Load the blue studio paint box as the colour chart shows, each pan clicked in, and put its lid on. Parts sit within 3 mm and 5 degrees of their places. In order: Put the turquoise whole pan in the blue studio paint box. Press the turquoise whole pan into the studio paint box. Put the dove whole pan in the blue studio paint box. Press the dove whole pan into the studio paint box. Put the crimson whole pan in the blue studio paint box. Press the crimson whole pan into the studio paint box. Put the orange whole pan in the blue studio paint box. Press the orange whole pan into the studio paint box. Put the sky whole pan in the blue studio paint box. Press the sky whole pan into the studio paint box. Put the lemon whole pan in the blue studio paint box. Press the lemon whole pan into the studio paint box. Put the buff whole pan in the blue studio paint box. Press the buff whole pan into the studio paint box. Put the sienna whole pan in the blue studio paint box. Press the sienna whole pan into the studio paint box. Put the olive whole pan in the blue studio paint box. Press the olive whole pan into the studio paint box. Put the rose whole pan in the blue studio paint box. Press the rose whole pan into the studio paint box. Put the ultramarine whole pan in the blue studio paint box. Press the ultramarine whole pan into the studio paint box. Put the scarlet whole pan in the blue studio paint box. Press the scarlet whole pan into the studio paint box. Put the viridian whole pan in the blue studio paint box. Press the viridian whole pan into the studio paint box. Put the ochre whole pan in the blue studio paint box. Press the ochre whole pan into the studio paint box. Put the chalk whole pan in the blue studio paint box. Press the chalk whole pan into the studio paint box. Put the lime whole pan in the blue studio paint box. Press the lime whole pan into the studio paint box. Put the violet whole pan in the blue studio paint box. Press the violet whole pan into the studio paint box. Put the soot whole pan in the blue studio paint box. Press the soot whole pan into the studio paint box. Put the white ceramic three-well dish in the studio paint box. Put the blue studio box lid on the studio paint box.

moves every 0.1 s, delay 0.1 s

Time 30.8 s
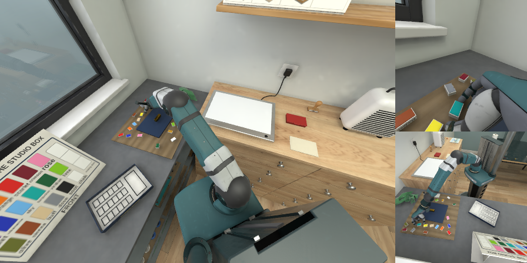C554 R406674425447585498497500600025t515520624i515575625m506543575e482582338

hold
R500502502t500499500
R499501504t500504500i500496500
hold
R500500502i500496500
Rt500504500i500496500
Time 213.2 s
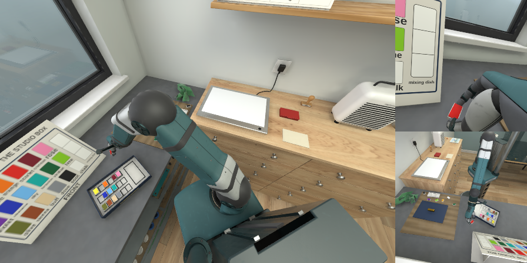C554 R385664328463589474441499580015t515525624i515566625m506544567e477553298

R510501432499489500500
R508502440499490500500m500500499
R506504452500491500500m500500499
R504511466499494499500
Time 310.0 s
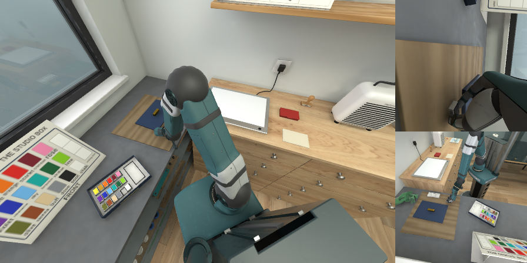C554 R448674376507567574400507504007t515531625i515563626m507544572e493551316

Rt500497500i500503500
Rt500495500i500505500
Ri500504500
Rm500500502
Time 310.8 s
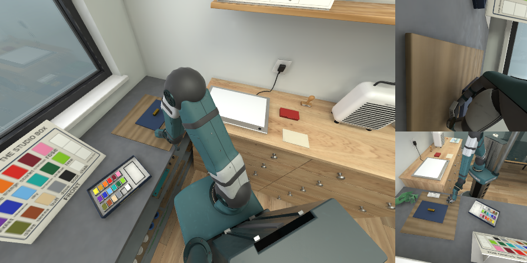C554 R449673376508569572400507505019t515523625i515571626m507544573e494550315

R498487504476518504500
R499490503476520505500
R500493504477522506500
R501494504479523507500
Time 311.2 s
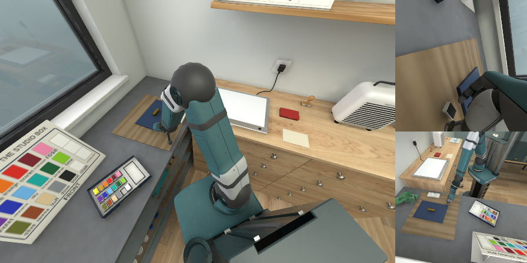C554 R448670376518589541405506530025t515519625i515575626m506543574e498546312

R502496503482525509500
R502496502484525510500
R502497502485526511500
R503497502487526512500
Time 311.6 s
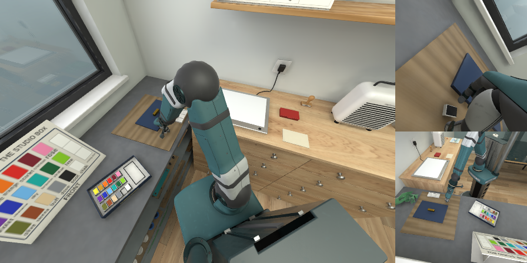C554 R449669376515598512420504560025t515519625i515575626m506543574e500546313

R504498502488526513500
R505498501490526514500
R505498501491526515500
R505499500492526516500
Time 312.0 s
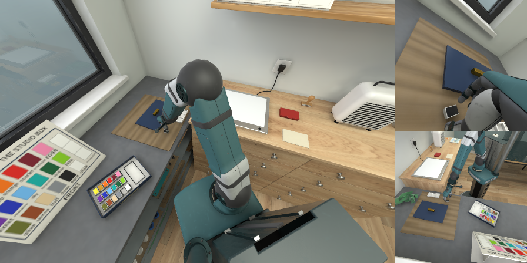C554 R450668376499600496443502582025t515519625i515575626m506543574e501545313

R506499499493526517500
R506500499494525518500
R506500498496524520500
R506500498497523521500
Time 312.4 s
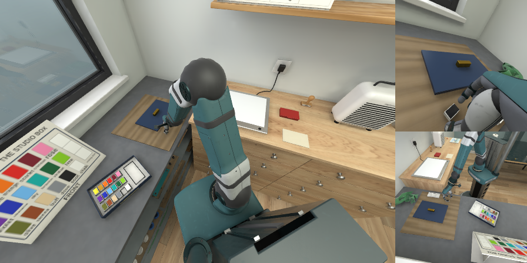C554 R451667375468595493480501598025t515519625i515575626m506543574e503544313

R506501497499522523500
R506501497500519523500
R504501498500512515500
hold
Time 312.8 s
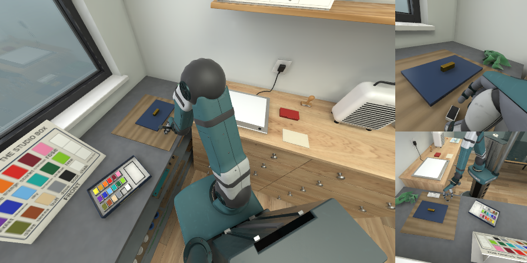C554 R452667374443582503505500600025t515519625i515575626m506543574e503545314

hold
hold
R496507505
R492513509
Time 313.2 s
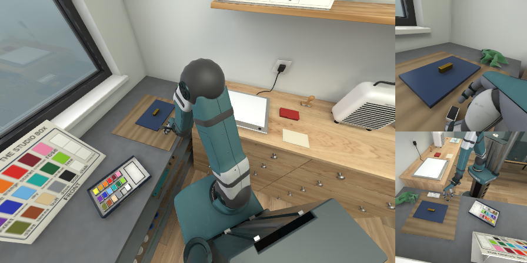C554 R452667375442581504507500600025t515519625i515575626m506543574e503546315

R493517508
R497515504
R500510500
R501504500
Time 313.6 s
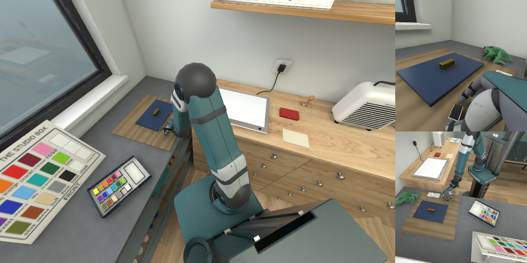C554 R449673377442581503506500600025t515519625i515575626m506543574e499550320

hold
Rt500507500i500494500
hold
Ri500494500
Rt499503499
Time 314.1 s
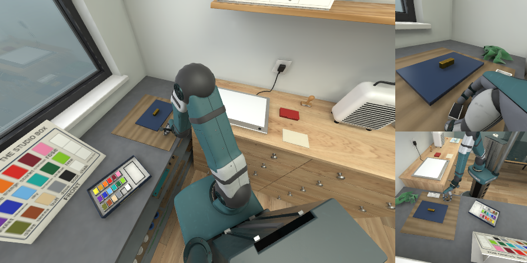C554 R450674377442581503506500600020t516522625i515572626m506543574e499551320

Rt499505499i500493499
Rt500507498i501491498m500500497
R500501500500500501500
Rt500505499i500496499m500500497
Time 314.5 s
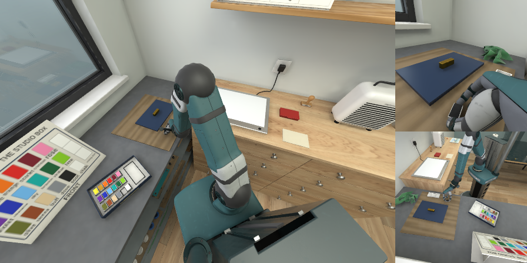C554 R450674377442581504506500600015t516526624i516568626m506543573e499551320

R500499500t500503499m500500497
R500493500t500504499m500500497
R500487501
R500483501t500504500
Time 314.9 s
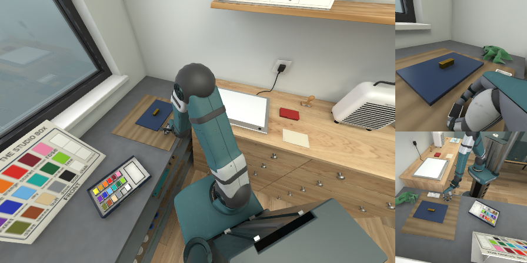C554 R450672377441581504507500600015t516526624i515567625m506544569e500549319

R500484500500500500500
R500489500
hold
hold
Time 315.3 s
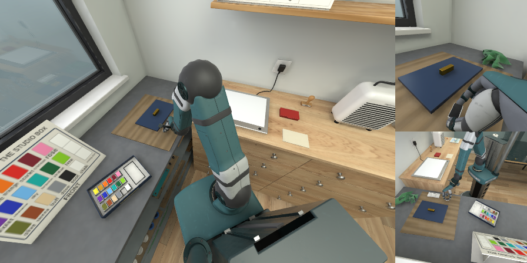C554 R450667377441581504507500600015t516526624i515567625m506544568e502547316

hold
R496495490500498500500
R491491478500495499500
R484491462500491499500
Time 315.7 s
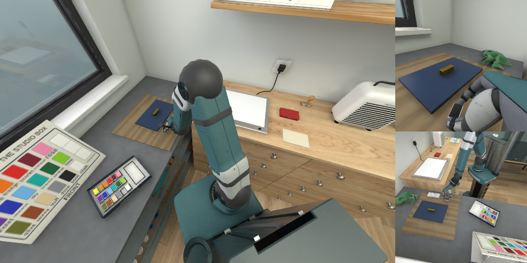C554 R449666374441581503505500600015t516526624i515567625m506544568e502545313

R478495450500488499500
R473498442500485499500
R471499438500484498500
R471500437500483499500t500505499
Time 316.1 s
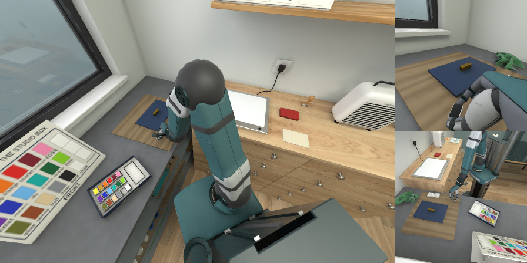C554 R440664355443582493487500599015t516526624i515567625m506544568e500542304

R471500436500482499500t500506499i501495499m500500499
R470500435500482499500t500507499i501494499
R470500434500481499500i501493499m500501498
R470500434500481499500t500507498m500501498
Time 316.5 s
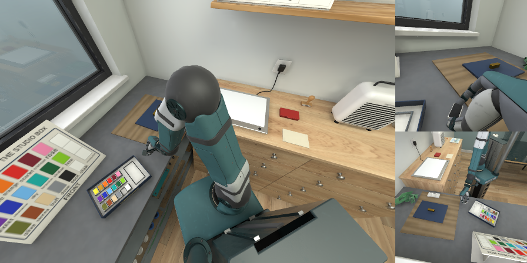C554 R431664333448583482467499594014t515526624i516567625m506544567e498541297

R470499434500481499500m500501498
R470499434500481499500
R471500436500482499500
R474502443500484499500
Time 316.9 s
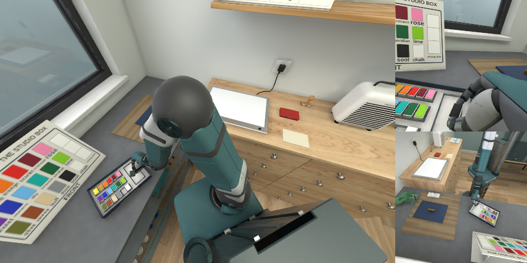C554 R418664304457585469441499581014t515527624i516567626m506545565e492541287

R479505453500487500500
R486511467500492500500
R492516479499495500500
R495512489t501506499i500494498
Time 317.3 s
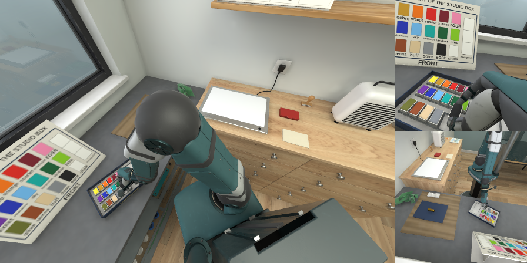C554 R411667288463585463429500571014t515527624i516567626m506545565e486544283

R498505495t501504500i500496499
Rm500499502
hold
R500501500
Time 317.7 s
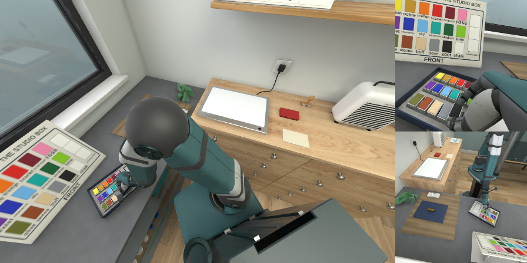C554 R410669286463585462428500570015t515526625i515567626m506544565e484545283

R501505500
R501508500499501501500
R501509500
R500507500
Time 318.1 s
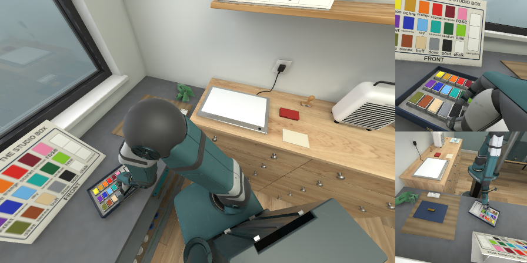C554 R411672286462584462429500570014t516526625i515568626m506544567e482546284

R500504500
R500502500
hold
hold
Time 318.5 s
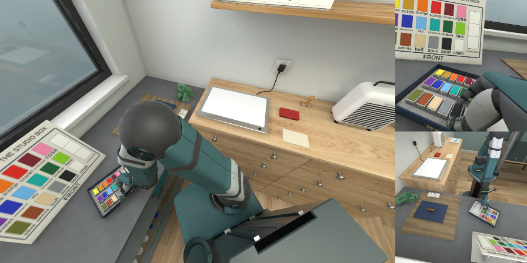C554 R411673286462584462429500570014t516527625i515568626m506544567e481547284

Rt499502499i500497499
Rt500499500i500499500
R500500500t500497500i500502500
Rt500495500i500504500
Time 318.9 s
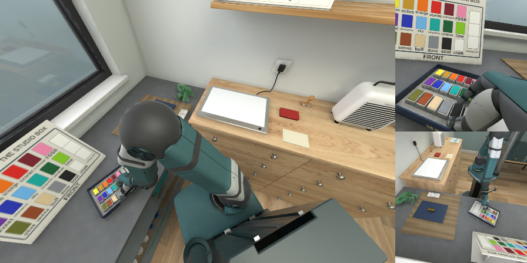C554 R411673286462584462429500570014t516527624i515568626m506544567e481547284

hold
hold
Rt500495501
Rt500494501
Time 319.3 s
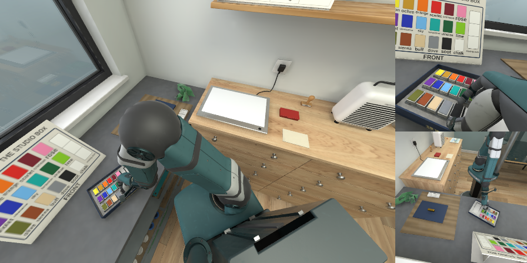C554 R411673286462584462429500570016t516526624i515572626m506544567e481547284

Rt500493501
R500500501t500492501
R501495500500500499500
R503487499500500497500t500491501
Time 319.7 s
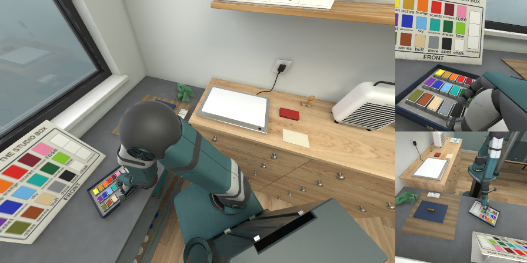C554 R410673286462584462429500570017t516525624i515572625m506544567e482546283

R507484495499499492500
R511488490499497485500t500493500
R510496489499497484500t499497500m500500501
R504502494499498491500t500503500i500499500m500500504
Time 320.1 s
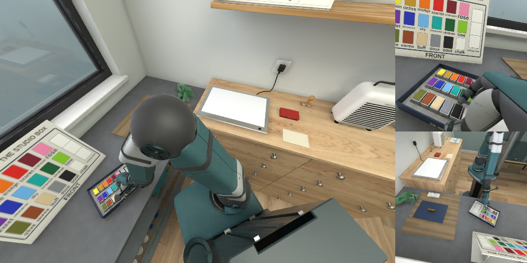C554 R413668284473588460428509569025t516518625i515572625m506544567e488542282

R500506499t499505500m500500505
R499508501m500500505
R500509501m500500502
R500511500500500499500m500500502
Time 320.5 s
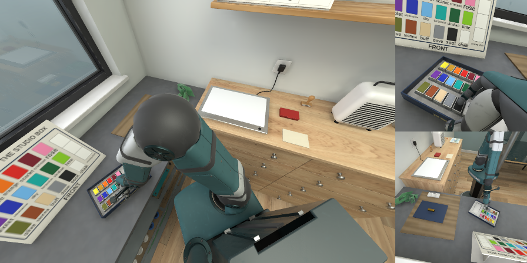C554 R414669283480589459428515568020t515521625i515570625m506543572e489542281

R500512499i499503501
Ri499505501
Ri498507502
Ri498509502
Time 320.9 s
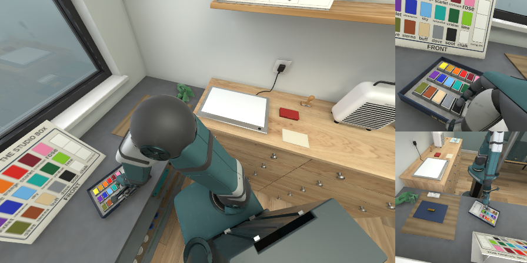C554 R413670284479589460428513568017t515522625i517566624m506543573e487543282

Ri497510502
R503503498i497511502
R504490501499501498500i496512502
R508482512500503498500t500490500i496524501
R515481530501507499500t501489499i499518499
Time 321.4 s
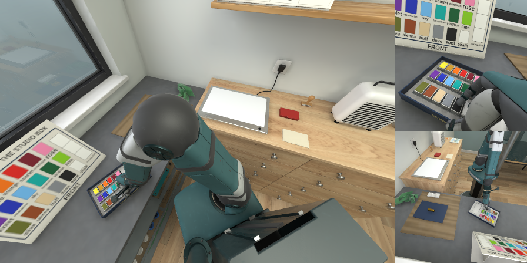C554 R415669284480589460428515568021t515522625i515572626m506543573e490541282

R522488546502510500500t500490499i501506499m500500501
R526495556502513500500i502497500
R529498562503514500500t500498500
R530499564503514499500i501497500
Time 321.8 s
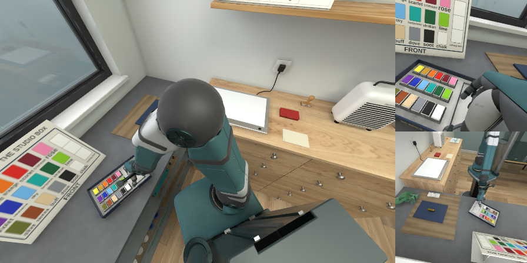C554 R424663303474590465440513579038t515511624i514585625m506543574e500537287

R531500565504514499500
R531500566504515499500
R531500566504515499500
R532500567504514499500
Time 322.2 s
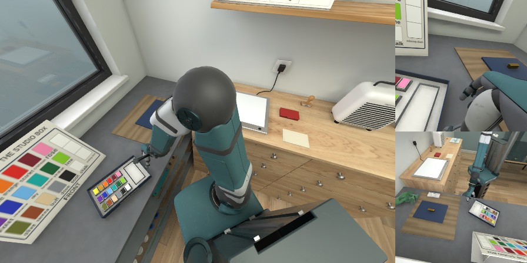C554 R435663328469592474457511589038t515510624i515583625m506543574e504537293

R532500567504514498500
R532500566503513498500
R532500566503513498500
R532500566504512498500
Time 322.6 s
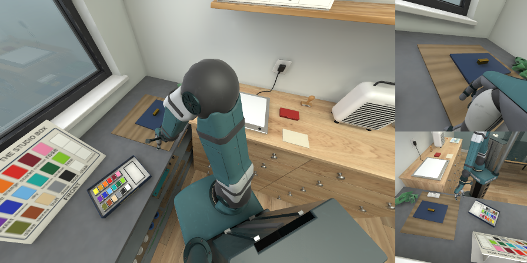C554 R446663353467593484474508596038t515510624i515583625m506543574e506539302

R533500566504511498500
R533500566504510498500
R533500566504510498500
R532500565503509498500
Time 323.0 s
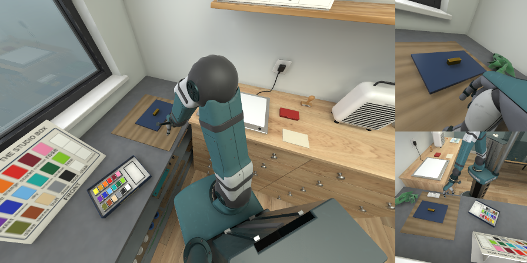C554 R457663376468594491487505599038t515510624i515583625m506543574e508541309

R531500562503508498500
R529501557503507498500
R525502548503505498500
R519504536502504499500
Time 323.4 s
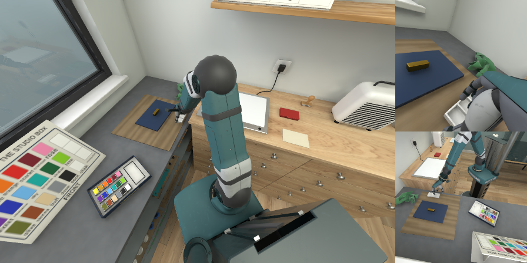C554 R469663402470595498499502600038t515510624i515583625m506543574e510548322

R513504524
hold
R503501503501500500500
hold
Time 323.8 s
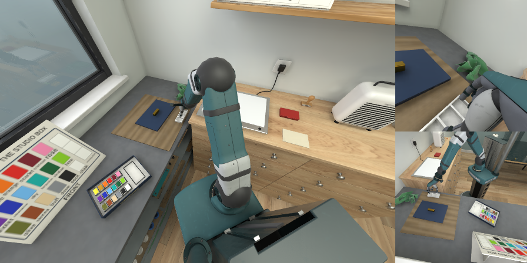C554 R473665410471596500502500600038t515510624i515583625m506543574e511550325

hold
R500508500
R500516500
R500520500
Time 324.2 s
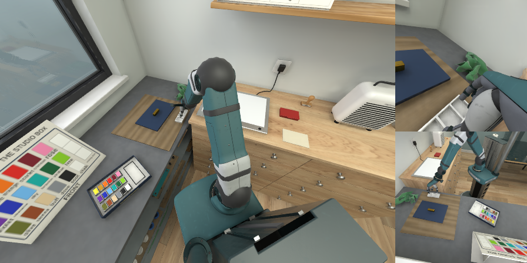C554 R473667410471596501502500600038t515510624i515583625m506543574e510551327

R500517500
R500510500
Rt500505500i500494500
R500500500t500501500i500498500
